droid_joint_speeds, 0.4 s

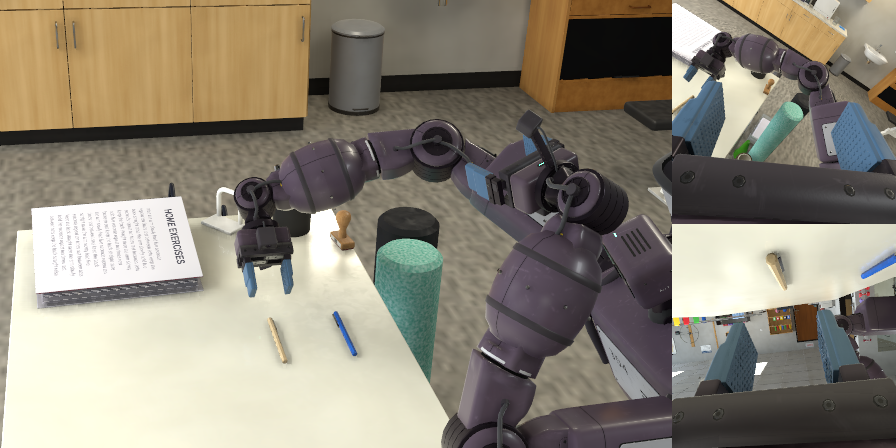R joints -41 141 41 62 9 81 -108, 743 -371 71, -1 82 -57, -100 -3 -2, 54. L joints 113 18 -4 123 62 -89 -131, 473 -66 421, 28 -96 -7, -91 -29 28, 94. Torso joints 128. Camera 1036 1093 950, -24 -86 -45, -97 25 4

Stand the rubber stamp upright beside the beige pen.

[0.44, -0.05, -0.18, 0.12, -0.68, 0.03, -0.22, 0.43, 0.00, 0.00, 0.00, 0.00, 0.00, 0.00, 0.00, 0.00, 0.000]
